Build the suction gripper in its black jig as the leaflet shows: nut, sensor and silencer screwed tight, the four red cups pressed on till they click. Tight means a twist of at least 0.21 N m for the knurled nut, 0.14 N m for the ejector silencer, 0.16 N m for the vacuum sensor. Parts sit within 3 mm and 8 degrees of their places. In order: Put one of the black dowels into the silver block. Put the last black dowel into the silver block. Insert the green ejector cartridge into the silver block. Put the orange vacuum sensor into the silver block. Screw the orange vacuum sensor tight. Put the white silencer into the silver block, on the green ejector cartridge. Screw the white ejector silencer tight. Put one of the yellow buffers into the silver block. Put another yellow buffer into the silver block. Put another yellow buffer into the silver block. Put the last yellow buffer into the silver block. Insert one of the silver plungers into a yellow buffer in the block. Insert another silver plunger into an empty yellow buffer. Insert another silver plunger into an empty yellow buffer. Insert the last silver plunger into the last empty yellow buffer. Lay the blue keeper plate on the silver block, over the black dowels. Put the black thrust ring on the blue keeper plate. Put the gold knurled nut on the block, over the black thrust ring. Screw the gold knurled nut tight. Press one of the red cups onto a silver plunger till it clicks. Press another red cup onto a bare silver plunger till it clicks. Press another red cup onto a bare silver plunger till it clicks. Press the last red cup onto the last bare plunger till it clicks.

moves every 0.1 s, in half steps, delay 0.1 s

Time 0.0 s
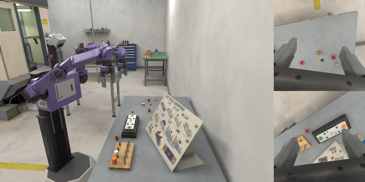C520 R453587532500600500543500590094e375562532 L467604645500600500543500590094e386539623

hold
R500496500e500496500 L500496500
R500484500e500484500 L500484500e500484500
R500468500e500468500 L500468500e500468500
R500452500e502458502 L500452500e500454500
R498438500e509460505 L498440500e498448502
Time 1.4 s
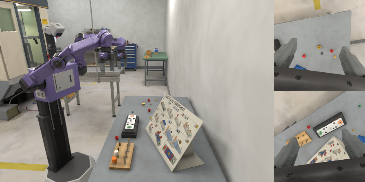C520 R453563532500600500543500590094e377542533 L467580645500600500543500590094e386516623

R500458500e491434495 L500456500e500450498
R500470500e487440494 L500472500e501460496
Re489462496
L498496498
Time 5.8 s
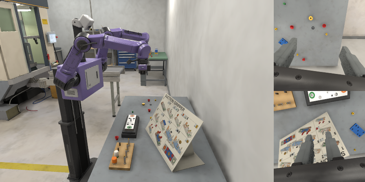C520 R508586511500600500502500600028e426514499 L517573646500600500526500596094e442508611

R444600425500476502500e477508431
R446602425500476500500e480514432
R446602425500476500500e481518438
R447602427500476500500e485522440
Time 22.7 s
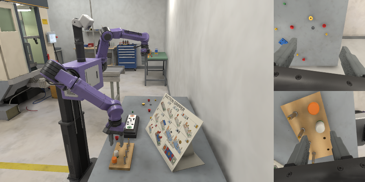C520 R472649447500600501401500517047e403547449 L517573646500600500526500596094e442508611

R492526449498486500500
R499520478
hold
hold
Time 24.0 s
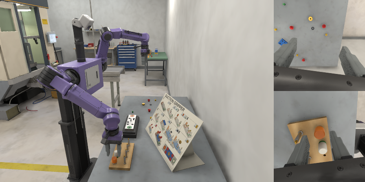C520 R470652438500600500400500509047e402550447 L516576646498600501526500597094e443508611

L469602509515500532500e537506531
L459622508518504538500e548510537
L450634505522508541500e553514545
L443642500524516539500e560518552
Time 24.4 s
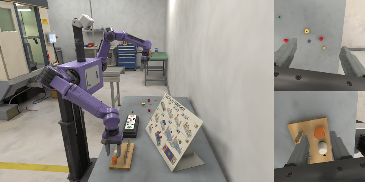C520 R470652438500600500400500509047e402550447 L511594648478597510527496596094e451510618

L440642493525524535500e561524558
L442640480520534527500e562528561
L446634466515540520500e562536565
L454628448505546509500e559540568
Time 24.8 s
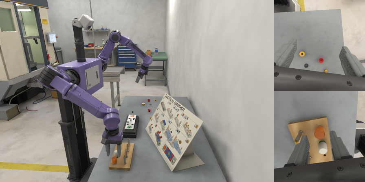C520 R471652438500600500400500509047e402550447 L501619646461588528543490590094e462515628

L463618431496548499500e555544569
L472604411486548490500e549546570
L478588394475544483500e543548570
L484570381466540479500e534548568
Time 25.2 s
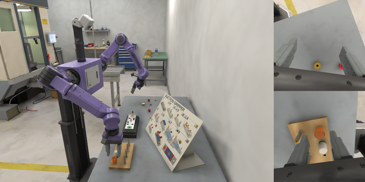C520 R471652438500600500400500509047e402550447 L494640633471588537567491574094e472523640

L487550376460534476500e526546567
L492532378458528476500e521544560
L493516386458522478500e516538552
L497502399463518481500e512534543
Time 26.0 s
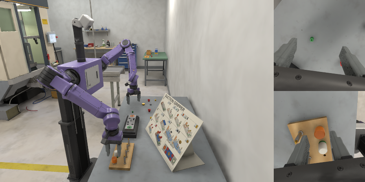C520 R470652438500600500400500509047e402550447 L491648597499600502584500554094e477535655

L500500498498500498500
hold
hold
hold
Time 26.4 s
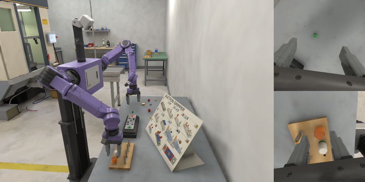C520 R470652438500600500400500509047e402550447 L491648596500600500584500554094e477535655

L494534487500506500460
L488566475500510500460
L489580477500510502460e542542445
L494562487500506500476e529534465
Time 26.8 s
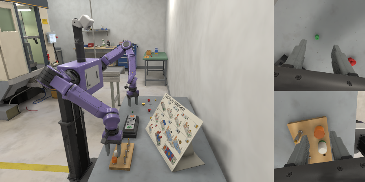C520 R470652438500600500400500509047e402550447 L490657593500600500587500550047e482539648

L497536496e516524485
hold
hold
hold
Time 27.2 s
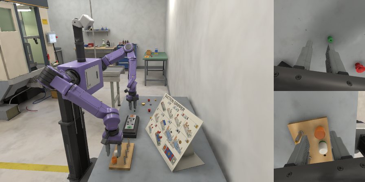C520 R470652438500600500400500509047e402550447 L489661593500600500587500549032e484542646

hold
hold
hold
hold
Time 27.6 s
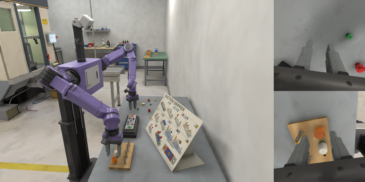C520 R471653438500600500400500509047e402550447 L489661593500600500587500549032e484542646

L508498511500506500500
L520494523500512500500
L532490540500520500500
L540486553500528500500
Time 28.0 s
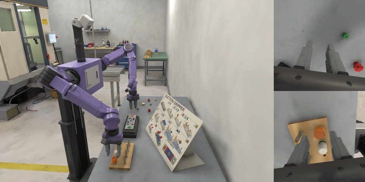C520 R470653438500600500400500509047e402550447 L492660596500600500590500544032e483542650

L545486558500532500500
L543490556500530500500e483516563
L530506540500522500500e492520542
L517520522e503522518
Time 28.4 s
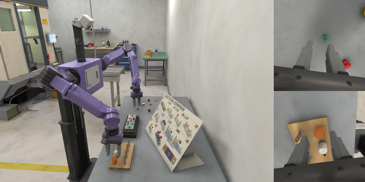C520 R470652438500600500400500509047e402550447 L500659605500600499596500527032e480544661

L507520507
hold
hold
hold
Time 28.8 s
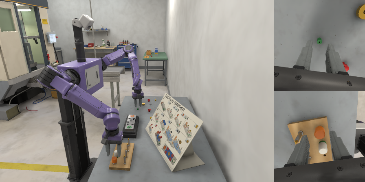C520 R471653438500600500400500509047e402550447 L501661606500600500597500526032e481546662

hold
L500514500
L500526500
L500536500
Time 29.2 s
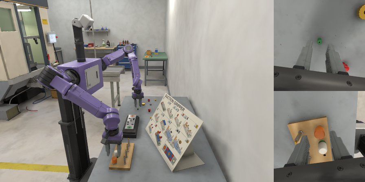C520 R470652438500600500400500509047e402550447 L501663606500600500597500526032e482547660

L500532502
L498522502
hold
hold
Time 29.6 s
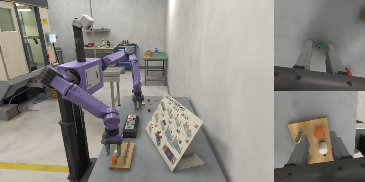C520 R471652438500600500400500509047e402550447 L500668606500600500597500526032e483549659

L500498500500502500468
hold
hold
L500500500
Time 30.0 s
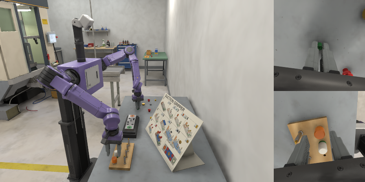C520 R471652438500600500400500509047e402550447 L501668606500600500597500525011e483549659

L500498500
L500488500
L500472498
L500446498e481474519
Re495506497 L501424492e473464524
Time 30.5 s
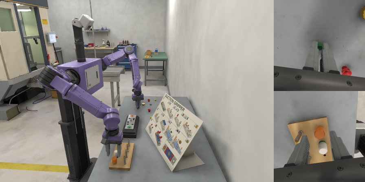C520 R471653438500600500400500509047e402550447 L501663606500600500597500525011e482547660

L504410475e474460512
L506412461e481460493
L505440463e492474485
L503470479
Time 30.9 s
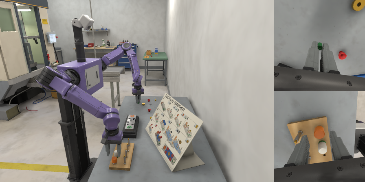C520 R470652438500600500400500509047e402551447 L501648601500600500597500525011e478540661

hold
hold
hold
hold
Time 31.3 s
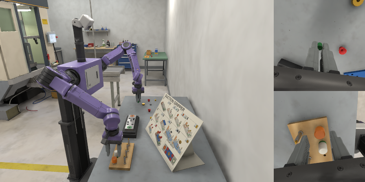C520 R471652438500600500400500509047e402551447 L502648601500600500597500525011e478540661

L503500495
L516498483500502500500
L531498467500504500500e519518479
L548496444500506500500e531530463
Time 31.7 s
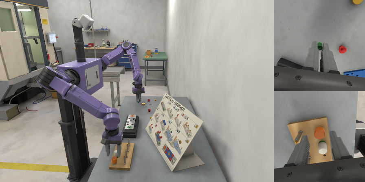C520 R470652438500600500400500509047e402551447 L504647598500600500597500524011e479541659

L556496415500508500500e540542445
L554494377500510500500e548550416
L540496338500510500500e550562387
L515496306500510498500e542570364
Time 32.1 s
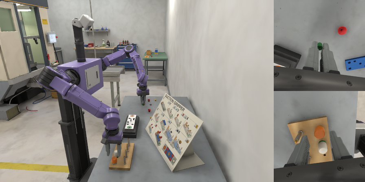C520 R471652438500600500400500509047e402551447 L513647579499600501598501519011e487549645

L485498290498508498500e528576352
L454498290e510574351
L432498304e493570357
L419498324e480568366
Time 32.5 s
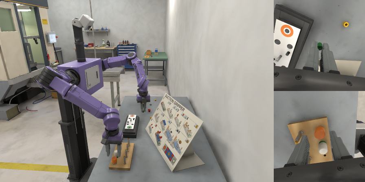C520 R471653438500600500400500509047e402551447 L508646543499600501599501515011e490562619

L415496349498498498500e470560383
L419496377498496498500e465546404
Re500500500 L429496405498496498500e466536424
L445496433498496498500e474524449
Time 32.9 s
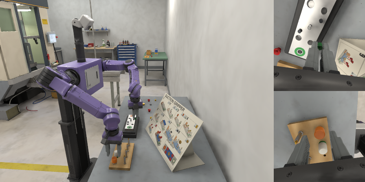C520 R470653438500600500400500509047e401551447 L494646519500600501599500517011e484571600

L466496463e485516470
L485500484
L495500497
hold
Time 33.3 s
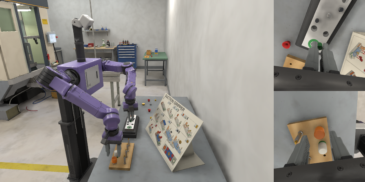C520 R470653438500600500400500509047e402551447 L489645514500600500598500518011e482573596

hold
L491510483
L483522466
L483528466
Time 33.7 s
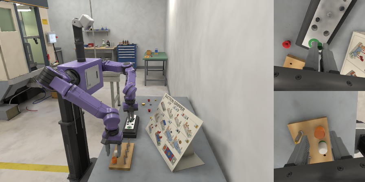C520 R471652438500600500400500509047e402551447 L488647512500600500598500518011e480575593

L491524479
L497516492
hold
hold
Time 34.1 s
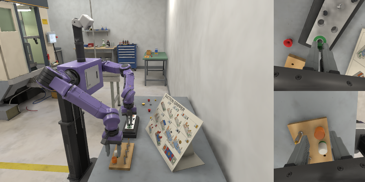C520 R470653438500600500400500509047e402551447 L487650509500600500598500518011e478577590

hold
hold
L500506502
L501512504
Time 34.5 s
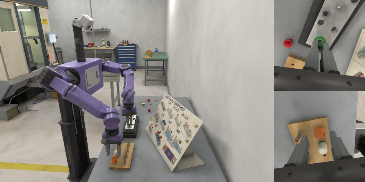C520 R470653438500600500400500509047e402551447 L487651509500600500598500518011e478577591

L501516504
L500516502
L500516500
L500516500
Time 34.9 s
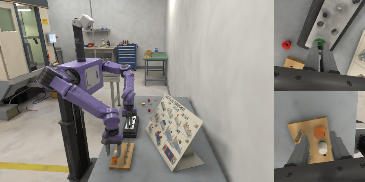C520 R470652438500600500400500509047e402551447 L487654509500600500598500518011e478578590

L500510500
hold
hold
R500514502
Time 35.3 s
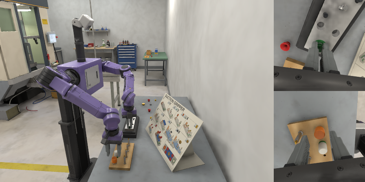C520 R470652438500600500400500509047e402551447 L487655509500600500598500518011e478579590

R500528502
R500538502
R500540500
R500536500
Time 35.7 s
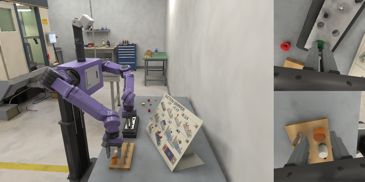C520 R471658438499600500400499508047e404553447 L487655509500600500598500518011e478579590

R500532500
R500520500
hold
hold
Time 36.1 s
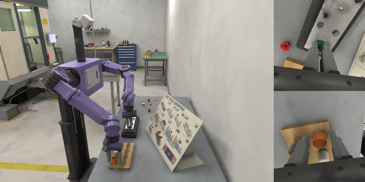C520 R471663438500600500400500509047e407554447 L487655509500600500598500518011e478579590

R498500500500500498467 L500500500500500500510
L500500500500500500509
hold
hold
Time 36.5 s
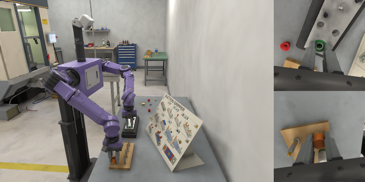C520 R470663438500600500400500508026e406554447 L487655509500600500598500518020e478579590

R500498502 L500498502
R500490502 L500488502
R500478502 L505474505500500500514e507492509
R500454500 L517464520
R500432502 L532462540
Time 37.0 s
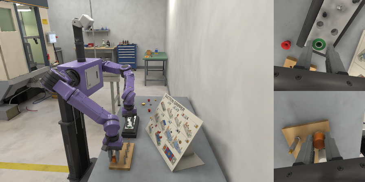C520 R470659438501600500400501508026e404553447 L488651510500600500598500518034e479577592

R504410514500496502500 L554472563
R507402533500490502500e471462508 L573484582e540488575
R511412563500480502500e479462511 L585498594e539498583
R516430591500470502500e492464513 L588506600e535504586
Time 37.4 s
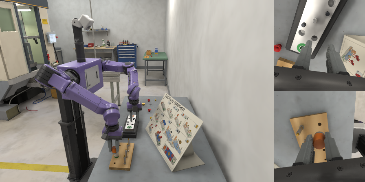C520 R471643442501600500400501503026e399546448 L499648523500600500598500518034e486574604

R519456614500462502500 L588508600e529506585
R521476626500458500500 L588510600
R522490634500456500500 L588510600
R522496636500456500500 L586510600
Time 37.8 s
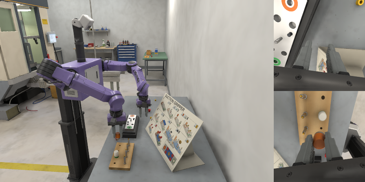C520 R475638463500600499402500479026e403540452 L515649541500600500598500518034e491575619

R525498638502454500500 L582508603e510508569
R523500638502454500500 L579508605e507510572
R523500638502454500500 L573510610e503510574
R523500638502456500500 L568508613e499506575
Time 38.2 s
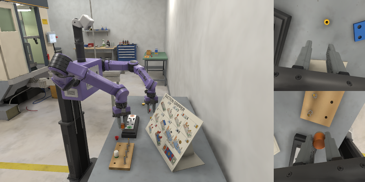C520 R479637487500600499412499453026e415536459 L529651559500600500598500518034e492576632

R523500640502456500500e576496551 L558508619e495506578
R525500640502454500500e575500555 L553508622e492506578
R525500640502454500500e574504562 L543510625e488504581
R525500638502454500500e573506568 L537508626e484504581
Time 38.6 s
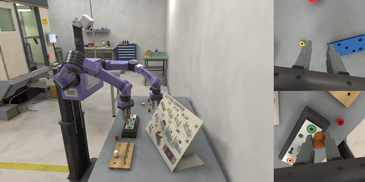C520 R484637512500600499428499430026e429536469 L539652580500600500598500518034e491577646

R523500638502456500500e572510572 L528508629e478502582
R523502638502456500500 L520508631e476502581
R524508634502456498500 L512508632e470500581
R523518626502458498500 L508510632e462502583
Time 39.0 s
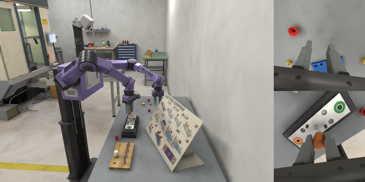C520 R488638535499600499449499414026e442538483 L543654603500600500598500518034e486577661

R517532603502466498500 L504508633e459502579
R513542575502476500500 L502508631e460502571
R508542541 L501508629e457500565
R505532518502494500500 L501508629e456502559
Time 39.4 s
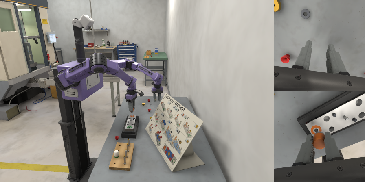C520 R490644551499600499465499406026e450544493 L544656627500600499598500518034e479578675

R501518504 L501508629e457504553
R498510500 L500510623
L500516607
L499522587
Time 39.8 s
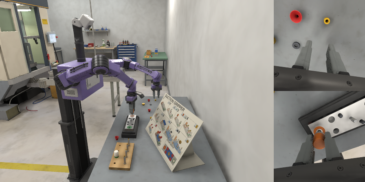C520 R490647551500600500466500406026e451545494 L544657649500600500598500518034e472578683

L498522557
L499518531
L500510512
hold
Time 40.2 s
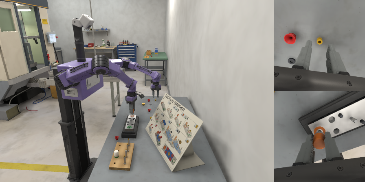C520 R490647551500600500466500406026e451545494 L544661657500600500598500518034e470579685

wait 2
R500506500
R500512498
R500518498
R500516498
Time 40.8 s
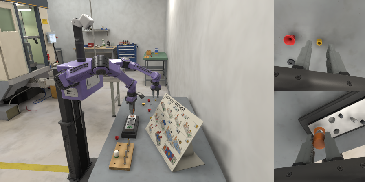C520 R490648551500600500466500406026e451546494 L544661657500600500598500518034e470579685

R500516500
R500514500
hold
hold
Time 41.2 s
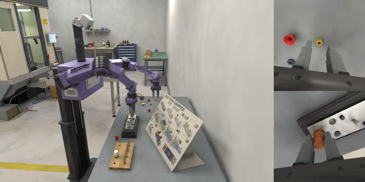C520 R490651551500600500466500406026e452547494 L544661657500600500598500518034e470579685

hold
R500502500500542500500
R500502500500584500500
R500502500500616500500e493466537
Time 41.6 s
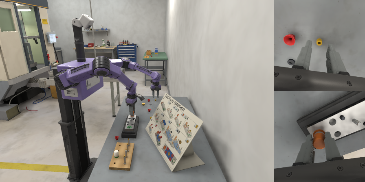C520 R490651551500600500454500411026e452545497 L544661657500600500598500518034e470579685

R500502500500622500500
R500500500500624500500
R500500500500624500500
R500500500500624500500
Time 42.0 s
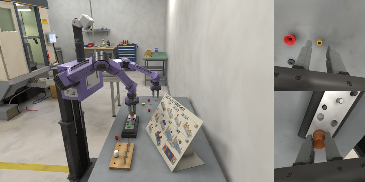C520 R490651551500600500406500466026e450539505 L544661657500600500598500518034e470579685

R500500500500624500500
R500500500500624500500e488474552
R500500500498616500500
R500500500498580500500
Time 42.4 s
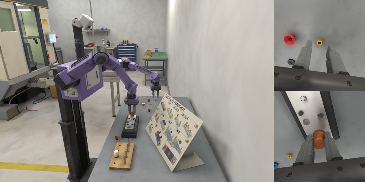C520 R490651551500600500409500541026e448534514 L544661657500600500598500518034e470579685

R500500500500540500500
hold
hold
hold
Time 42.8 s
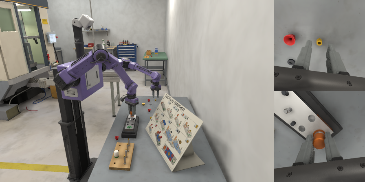C520 R490651551500600500422500563026e447533516 L544661657500600500598500518034e470579685

R500500500500500500510
R500500500500500500507
hold
hold
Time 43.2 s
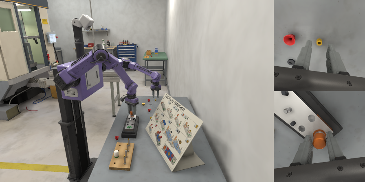C520 R490651551500600500422500563033e447533517 L544661657500600500598500518034e470579685

R500500500500474500500
R500500500500432500500
R500500500500392500500
R500500500500372500500
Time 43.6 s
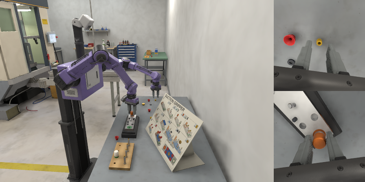C520 R490651551500600500406500534033e448534512 L544661657500600500598500518034e470579685

R500500498500366500500
R500500498500366500500e513538437
R500500498500366500500 L500500500
R502500500500366498500
